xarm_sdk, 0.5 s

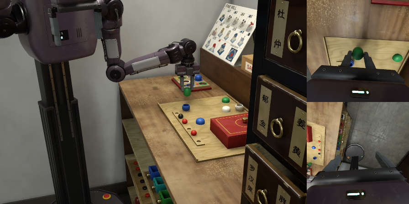R 523 -125 1341, 0 0 -100, 0 -100 0, 110. L 242 530 950, 0 0 -100, 41 91 -1, 37. Base. Camera 1365 -494 1521, -74 54 -39, 60 80 -4
right.set_servo_cartesian([522.6, -125.2, 1341.4, 179.9, 0.1, 0.0])
right.set_gripper_position(850)
left.set_servo_cartesian([242.0, 530.4, 950.3, -179.7, -0.1, 155.5])
left.set_gripper_position(289)
base.move(0.0, 0.0, 0.0)

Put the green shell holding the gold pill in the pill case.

right.set_servo_cartesian([522.6, -125.3, 1341.3, 179.9, 0.1, 0.0])
left.set_servo_cartesian([218.4, 548.0, 950.9, -180.1, 0.0, 155.5])
left.set_gripper_position(275)
base.move(0.2, 0.0, 0.0)
